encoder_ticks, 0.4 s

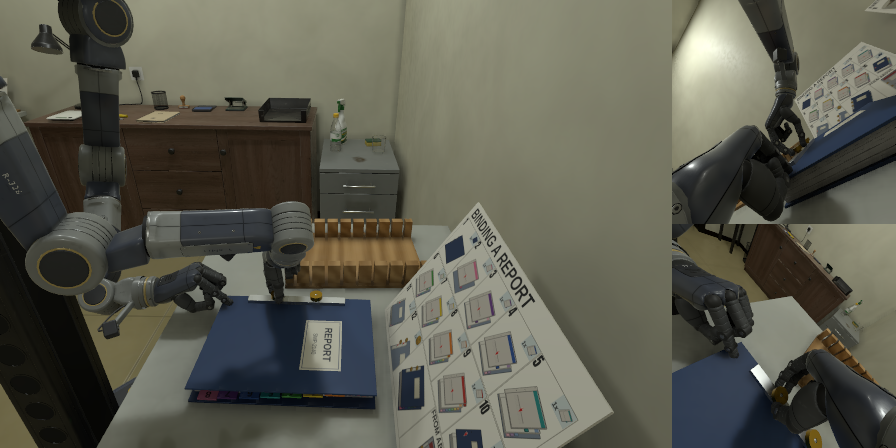R joints -5 23 -7 64 39 -89 -95, 427 -38 58, 0 0 -100, -27 96 0, 17, tips 15 30 124, 24 62 125, 6 62 125, -10 40 61, -21 39 55. L joints 53 -13 -119 40 -111 -87 133, 323 -42 41, 81 9 -58, -57 -8 -82, 0, tips 21 -44 80, 17 -48 125, 6 -43 74, -10 -40 66, -22 -39 60. Torso joints 680. Base. Camera 519 -672 561, 4 88 -48, 100 -4 1
1988,2306,1968,2773,2496,1032,962,17,15,30,124,24,62,125,6,62,125,-10,40,61,-21,39,55,2653,1898,697,2504,781,1062,3567,0,21,-44,80,17,-48,125,6,-43,74,-10,-40,66,-22,-39,60,680,0,0,2048

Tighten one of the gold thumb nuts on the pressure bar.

1986,2281,1979,2805,2491,1061,1014,2,16,49,117,22,50,122,5,54,121,-10,41,57,-21,39,53,2663,1897,698,2494,781,1072,3569,0,21,-44,80,20,-32,117,6,-43,74,-10,-40,66,-22,-39,60,679,0,0,2048
